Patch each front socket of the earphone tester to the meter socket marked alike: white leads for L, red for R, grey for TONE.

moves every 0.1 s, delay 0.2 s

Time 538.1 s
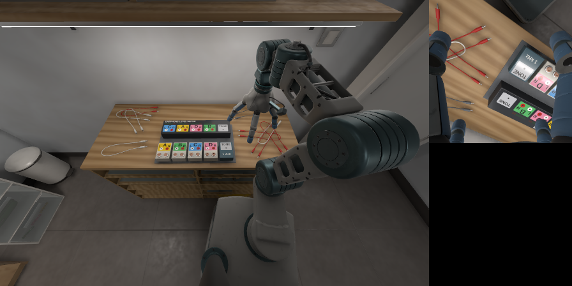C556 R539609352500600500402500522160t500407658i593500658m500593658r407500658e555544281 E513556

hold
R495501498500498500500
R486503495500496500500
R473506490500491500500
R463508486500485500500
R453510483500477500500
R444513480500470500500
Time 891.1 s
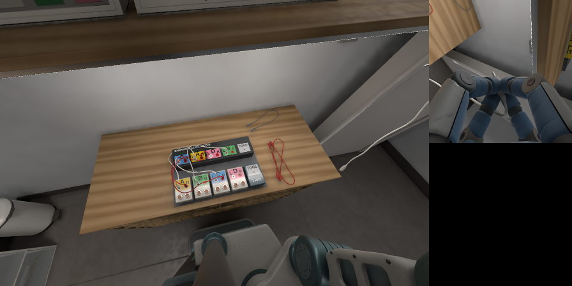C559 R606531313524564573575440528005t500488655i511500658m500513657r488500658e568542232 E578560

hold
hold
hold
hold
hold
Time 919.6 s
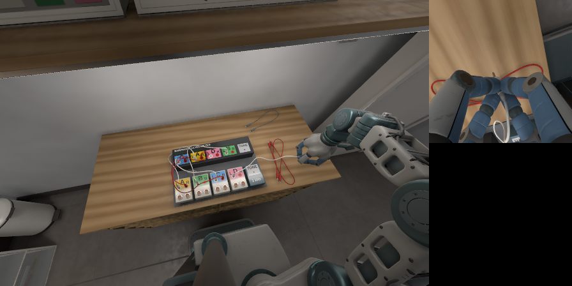C559 R598644316495600498419495441006t500488656i511500657m500513656r489500658e586554252 E578560

R456480504496501507500
R456480504496501507500
R455482504496501508500
R454486504496501508500
R453490504496501508500
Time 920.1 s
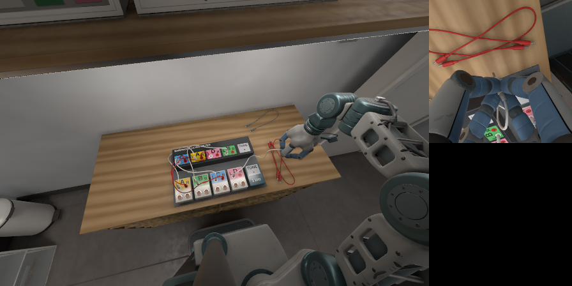C559 R574633318485599492420483443006t500488656i511500657m500513656r489500658e580551254 E578560

R451495504495501509500
R451498504495501509500
R451500505495501509500
R450501504495501508500
R451501504496501508500
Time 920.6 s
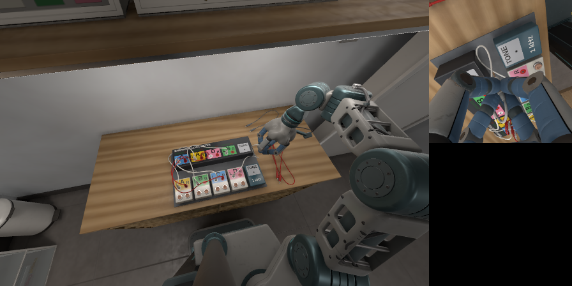C559 R549629320471595485422468446006t500488656i511500657m500513656r489500658e572551264 E578560

R451501504496502508500
R451501504496502507500
R451501504496501507500
R451500504497500506500
R452501504497501506500
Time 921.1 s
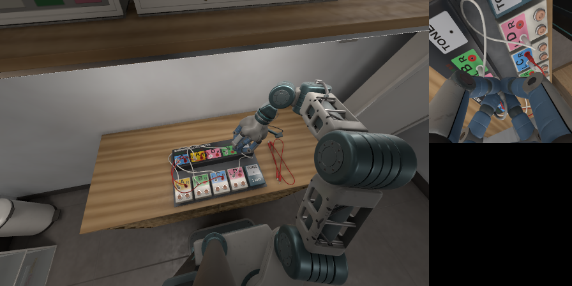C559 R522630322459589479426454451006t500488656i511500657m500513656r489500658e562555276 E578560

R453507504497501505500
R458513503498501504500
R473521502
R488525500500500501500
R498524500
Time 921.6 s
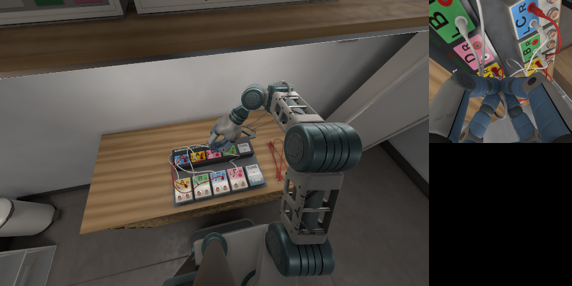C560 R498633324452584475429446454006t500488656i511500657m500513656r489500658e551559284 E578560

R500518500
R501510500
hold
hold
hold
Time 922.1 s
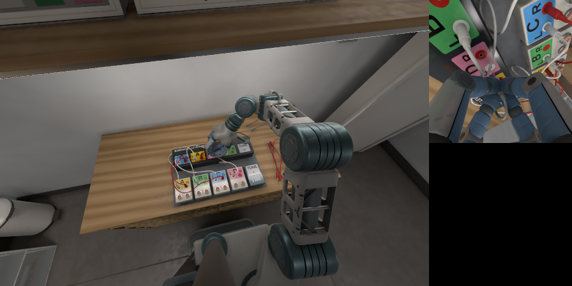C559 R497643324451584475430445455006t500488656i511500657m500513656r489500658e550561285 E578560

hold
R499501498501500500500
R499502496
R499505496
R500507498500500501500
R500506500
hold
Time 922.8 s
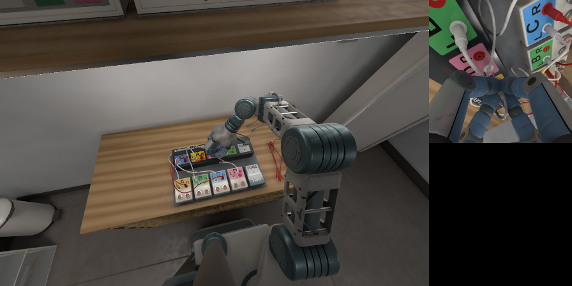C559 R497644323451584476430446454006t500488656i511500657m500513656r489500658e550560284 E578560

R501500502
R502499504
R503499506
R503500507
R503500506
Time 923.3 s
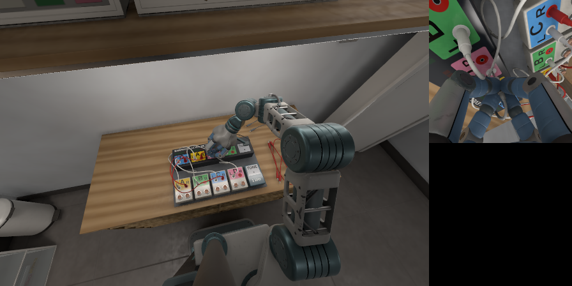C559 R497645324451584476430445454006t500488656i511500657m500513656r489500658e550561285 E578560

R503500505
hold
R500500501
R498500498
R498500495
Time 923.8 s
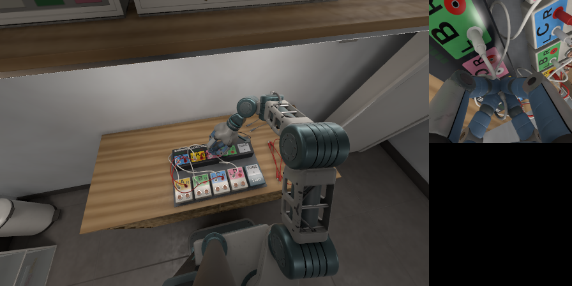C559 R498645327451584476430445454006t500488656i511500657m500513656r489500658e551563287 E578560

R497499493
R498498494
R498498496
hold
hold
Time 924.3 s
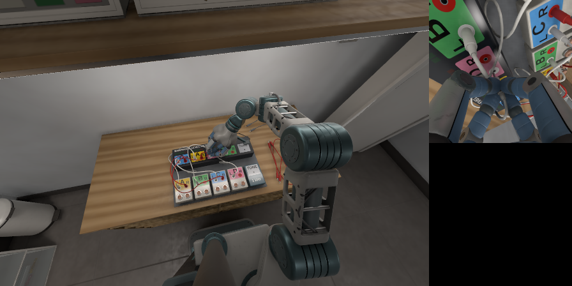C559 R497645325451584476430445454006t500488656i511500657m500513656r489500658e550562286 E578560

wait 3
R500500500
R501501500
R501502500
R500503500
R500503500
R500503500
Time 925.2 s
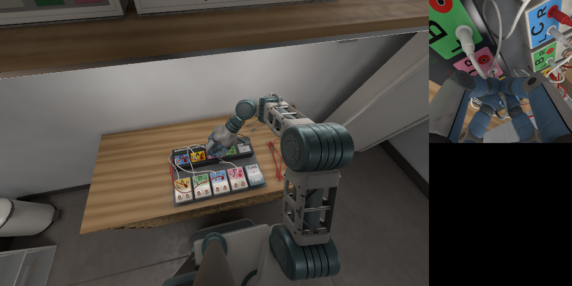C559 R497645324451584476430445454006t500488656i511500657m500513656r489500658e550562285 E578560

R500503499
hold
R500502500
R500503500
R500503500
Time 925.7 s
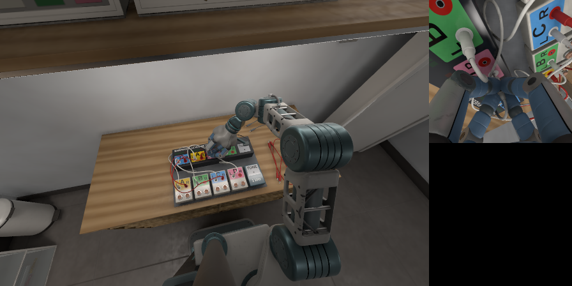C559 R497646324451584476430445454005t500488656i511500657m500513656r489500658e550562286 E578560

R500500500
hold
hold
hold
hold
hold
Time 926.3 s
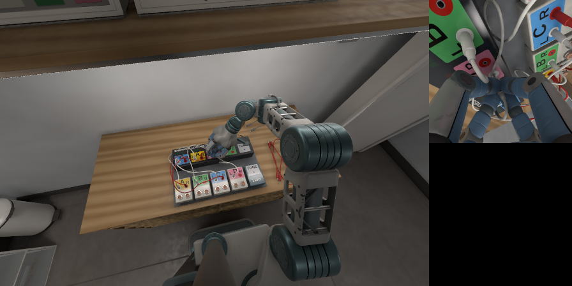C559 R497647324451584476430445454005t500488656i511500657m500513656r489500658e550562286 E578560

hold
R499501500
R499503499
R500505499
R500507499
R499509500
R500509500
R500510500
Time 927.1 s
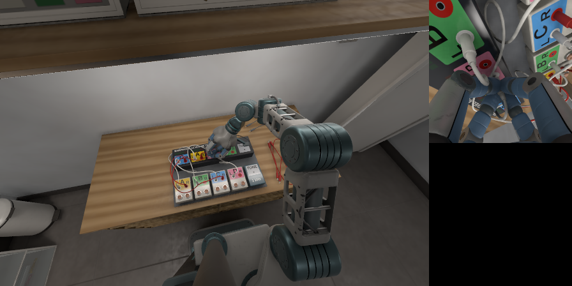C559 R497648324450583476430445454005t500488655i511500657m500513656r489500658e550562286 E578560

R500511500
R499511500
R500508499
R500507499
R500504499499500499500
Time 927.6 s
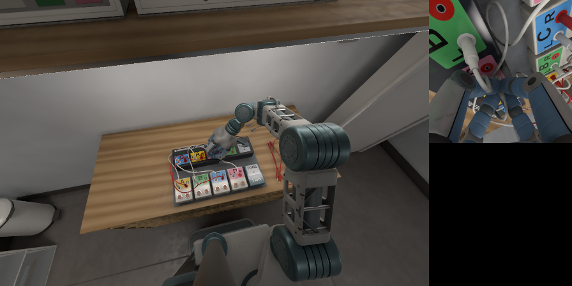C559 R497649325450583476430445453005t500489655i511500657m500513656r489500658e550563287 E578560

R500502499
R500500499
hold
hold
Rt500526482i458500464m500462468r542500463
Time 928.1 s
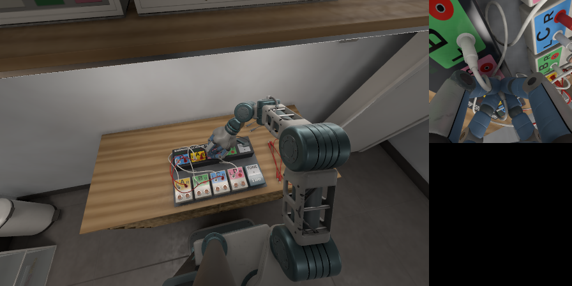C559 R497649324451584476430446454005t500488655i511500657m500513656r488500658e550563286 E578560

Rt500516490i472500478m500474481r529500478
Rt500499499i496500494m500496496r504500494
R500500500t500489502i511500500m500510502r489500500
Rt500488502i513500501m500511502r488500500
Rt500488502i514500501m500512502r487500501
Rt500491502i506500501r489500501
Rt500492502i501500500m500506501r491500501
Rr492500502
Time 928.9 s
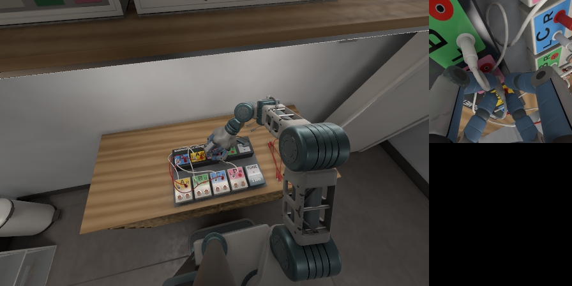C559 R497649324451584476430446454024t500480656i523500657m500522657r480500656e550563286 E578560

R500500500t500502499i490500496m500490496r506500498
R500497500t500510495i480500490m500477489r518500492
R500489500t500518490i471500482m500467481r529500484
R500478499t500515492i478500486m500476486r523500486
R501466499t500489506i515500508m500512506r486500507
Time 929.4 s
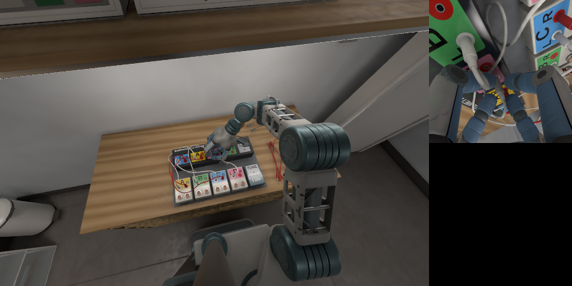C559 R497648324451584476430446454018t500481655i516500654m500518654r483500654e550563286 E578560

R501456496501500499500t500485508i520500509m500517507r483500508
R501461491503500494500t500486507i522500509m500519507r481500508
R501468489504500491500t500496502i509500504m500508503r492500503
R502475488505500490500i500500501m500499500r500500499
R501484492504500491500i496500499r504500499
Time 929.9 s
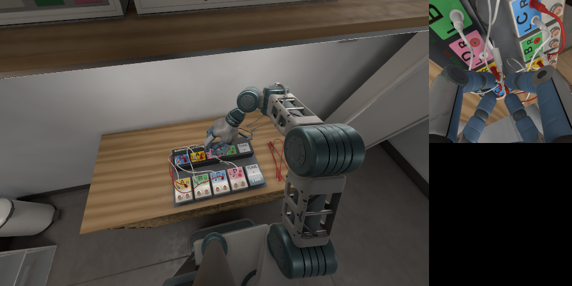C560 R497632323454586478428449453029t500476657i524500658m500524658r476500658e549556280 E578560

R501492495
R500498498
hold
hold
Rt500495500i498500500m500506500r501500500
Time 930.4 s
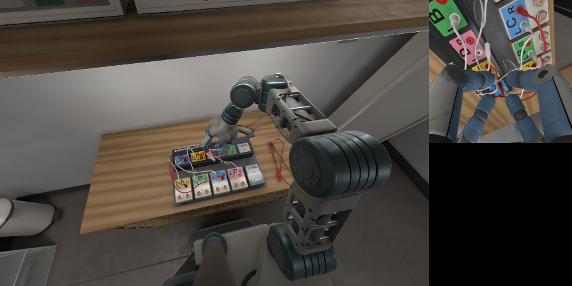C559 R498625319464592483423461450029t500476658i524500658m500524658r476500658e547551272 E578560

Rt500491500m500509500
Rm500519505
Rm500519504
Rm500519503
Rm500520502
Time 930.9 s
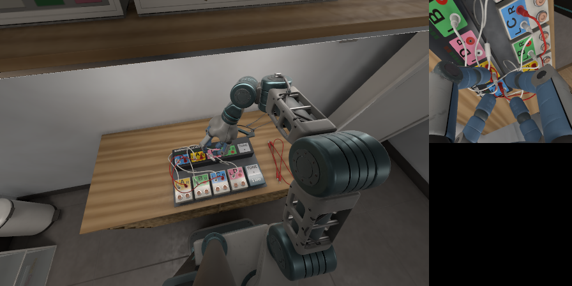C559 R498625319464592483423461450049t500468658i522500658m500536660r477500658e547551273 E578560

Rm500520501
Rm500520500
Rm500520498
Rm500520497
Rm500520496
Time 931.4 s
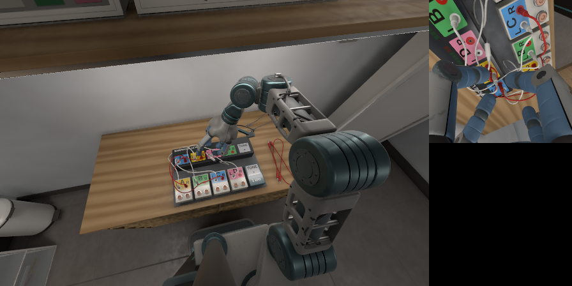C559 R498625319464592483423461450078t500467658i522500658m500565663r477500658e547551273 E578560

Rm500520495
Rm500519493
Rm500519492
Rm500519491
Rm500518490
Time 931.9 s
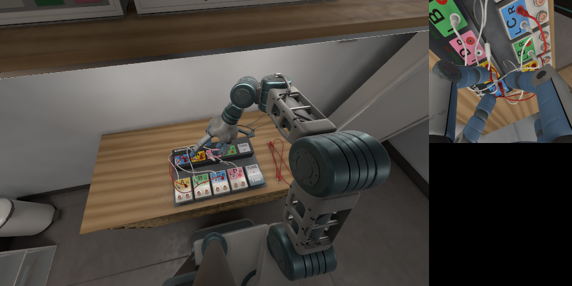C559 R498625319464592483423461450107t500467658i522500658m500593656r477500658e547551273 E578560

Rm500517489
Rm500515490
Rm500511492
Rm500507494
hold
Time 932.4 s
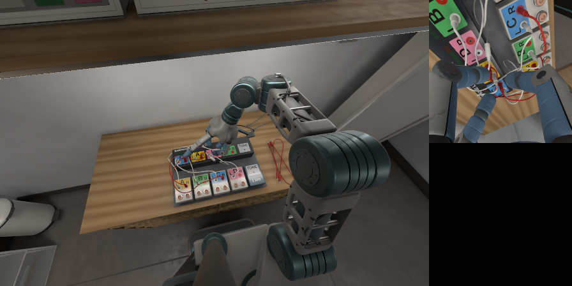C559 R498625319464592483423461450133t500467658i522500658m500619642r477500658e547551273 E578560

R500503500500504498500m500502498
R500507499499512495500
R500510498499519493500
R499510498499521492500
R499509499499522492500
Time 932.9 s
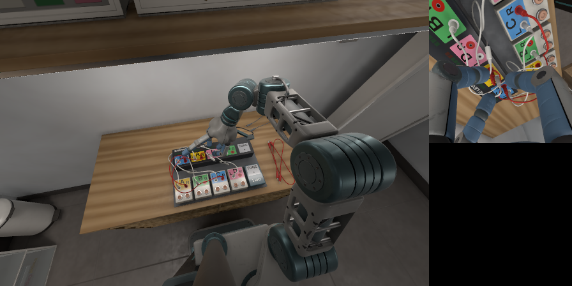C559 R498627319467593485416464460137t500467658i522500658m500623638r477500658e547550271 E578560

R499508500500522493500
R499508499500522493500
R499508499500522494500
R498508499501522494500
R499508499502523495500
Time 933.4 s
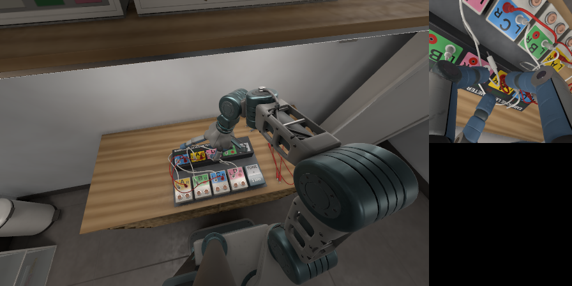C559 R498632319475597496403475497138t500467658i522500658m500624638r477500658e545547263 E578560

R499509498502522496500
R499511499501521496500
R498510500501516497500
hold
R500500499
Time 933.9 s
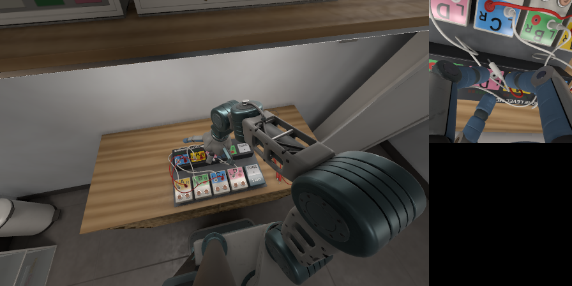C559 R497637319483598505408482535138t500467658i522500658m500624638r477500658e542545258 E578560

hold
R500500500500500500500
R500501500
R500508500500497499500
R499515500499493498500
R499519500499492497500
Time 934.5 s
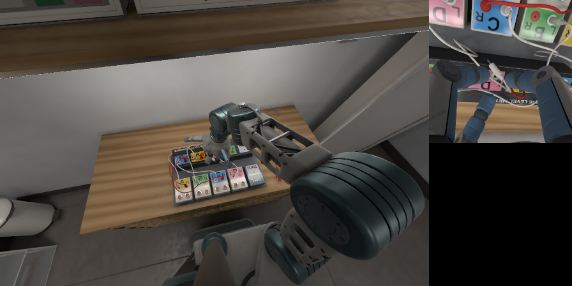C559 R497638319484598507409483538138t500467658i522500658m500624638r477500658e541545258 E578560

R499520500499494498500
R500519499
R500516500
R500509500
hold
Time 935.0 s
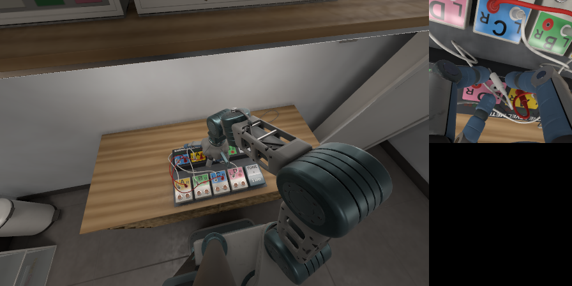C559 R497647319487599504405486529138t500467658i522500658m500624638r477500658e538547263 E578560

hold
R501500500
hold
hold
Ri492500500m500494505r508500500
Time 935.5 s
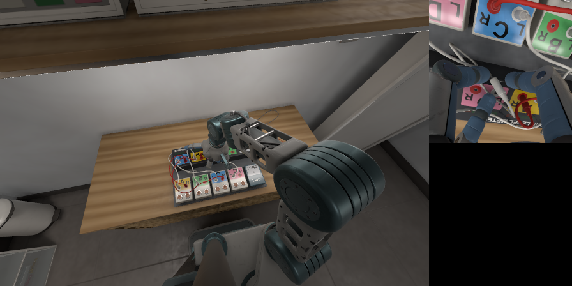C559 R497650319487599504405486529138t500467658i522500658m500624638r477500658e538548264 E578560

Rm500486511
Ri492500500m500486511r508500500
Ri490500498m500488509r510500498
Rm500493505
Ri491500497r510500497
Ri487500495r512500496
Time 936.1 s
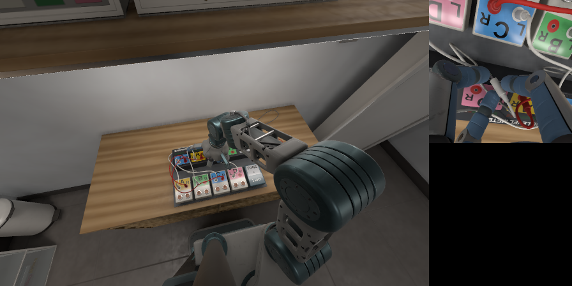C559 R497650319487599504405486530125t500467658i514500658m500611648r486500658e538548264 E578560

Ri486500494
Ri484500492r515500493
Ri483500490r517500490
Ri483500490
hold
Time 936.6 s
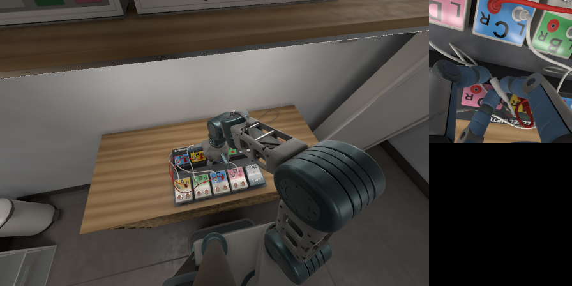C559 R497649319487599504405486530121t500467658i512500659m500607650r487500659e538548264 E578560

hold
R500490500500499500500
R501480501500497499500
R503476503500490498500
R505479505500483497500
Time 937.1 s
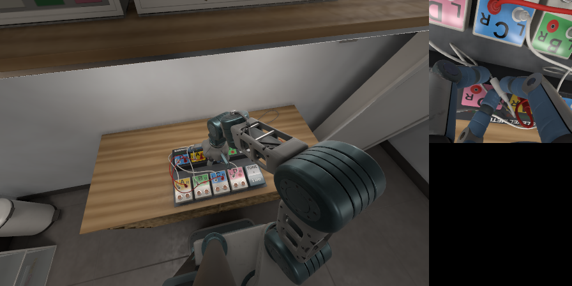C560 R497648319487599504405486529121t500467658i512500659m500607651r488500659e538547263 E578560

R507483507500479497500
R508485508500479497500
R508487508500481497500
R508488508499484497500
R506493505499491498500
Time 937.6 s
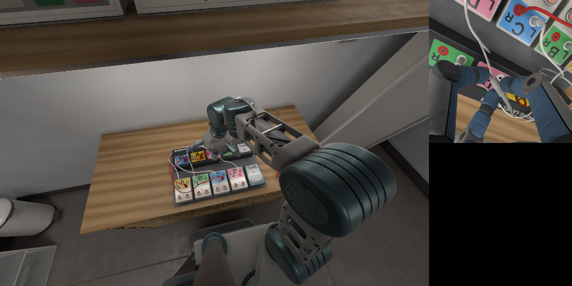C559 R500638322491600501400491501121t500467658i512500659m500607651r488500659e539547263 E578560

R502498502500497499500
hold
hold
hold
Ri492500495m500487506r508500495
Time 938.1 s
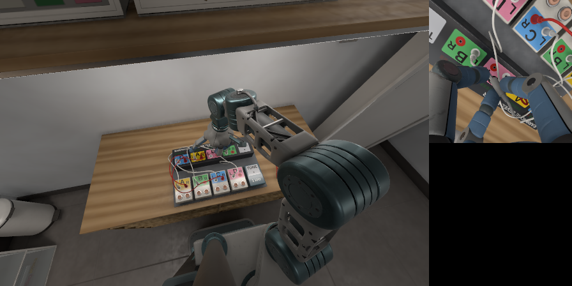C559 R502635324494600499401493486121t500467658i512500659m500607651r488500659e539548264 E578560

R500499500i489500494m500489505r513500493
Ri487500493m500481509r516500491
Ri483500491m500481507r517500490
Ri483500490m500480506r517500490
Rm500480505r517500490
Rm500480504
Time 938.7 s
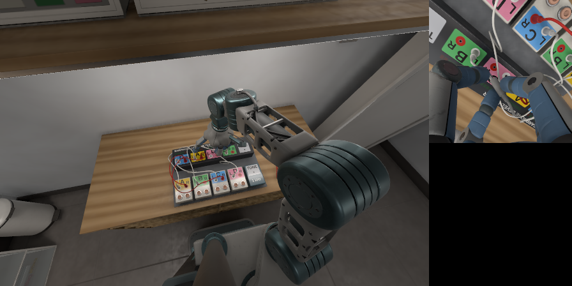C559 R502635324494600499401493486103t500467658i512500658m500589659r488500658e539548264 E578560

Rm500480503
Rm500480501
Rm500480500
hold
hold
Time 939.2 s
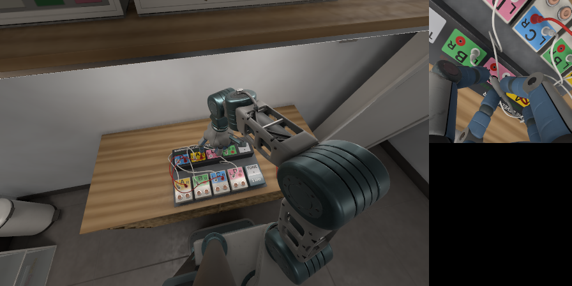C559 R502635324494600499401493486074t500467658i512500658m500560665r488500658e539548264 E578560

Rt500515500i491500496m500492498r509500496
Ri487500494m500480497r513500495
Ri484500492m500481497r515500493
Ri483500490m500483497r516500491
Rt500504499m500484496r517500490
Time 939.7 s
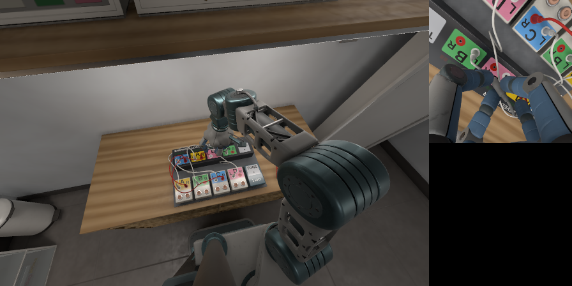C559 R502635324494600499401493486045t500478658i513500659m500541663r488500659e539548264 E578560

Rt500505498m500485496
Rt500506498i483500490
hold
hold
hold
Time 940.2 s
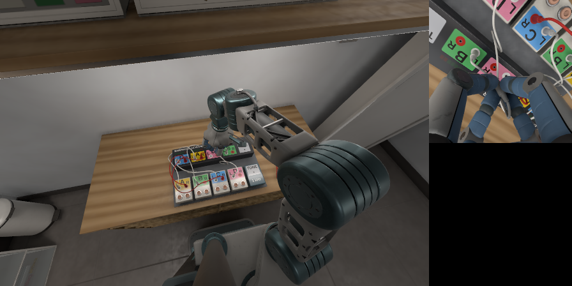C559 R502635324494600499401493486015t500483658i512500658m500517659r488500659e539548264 E578560

Rt500511494i481500489m500481489r519500489
Rt500522486i466500475m500465475r535500474
Rt500530479i455500460m500455462r546500459
Rt500527481r545500460
hold
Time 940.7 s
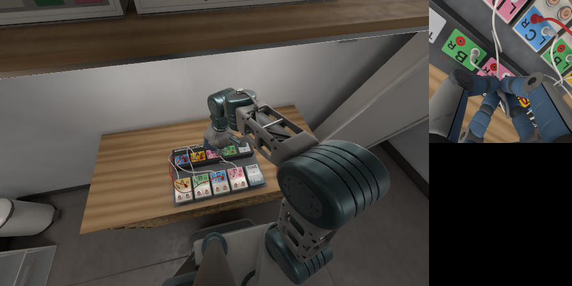C559 R502635324494600499401493486009t500486656i512500658m500514657r488500658e539548264 E578560

Ri456500461m500458464
hold
R500499500
R500497500
R500496500
R500496500
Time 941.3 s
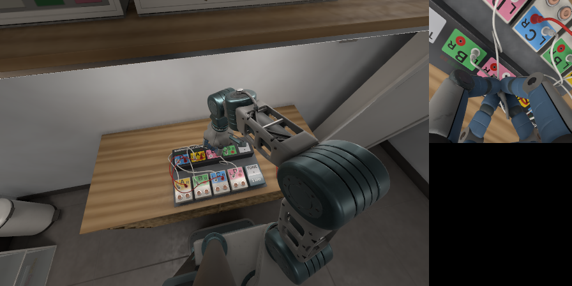C559 R502634324494600499401493486006t500488655i512500658m500513657r489500658e539548264 E578560

R500497499
R500497499
R500497500
hold
R500499500
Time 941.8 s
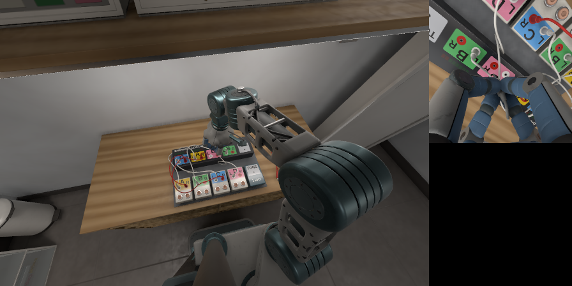C559 R502633324494600499401493486006t500488655i512500658m500513657r489500658e539547264 E578560

hold
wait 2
R498496501502507505500
R496493503505514511500
R497493503505518514500
R497494502505518515500
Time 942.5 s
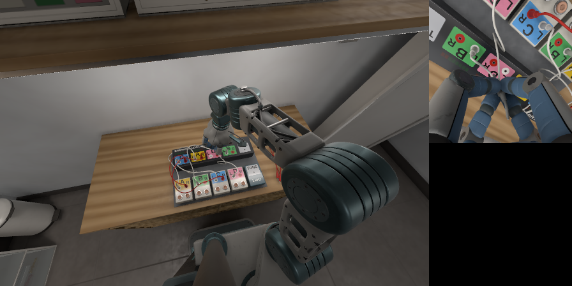C560 R502631324489599502401489492006t500488655i512500658m500513657r489500658e541547263 E578560

R496495502504517515500
R497494502503517515500
R497495502502517516500
R496495502501516517500
R496494503501515516500
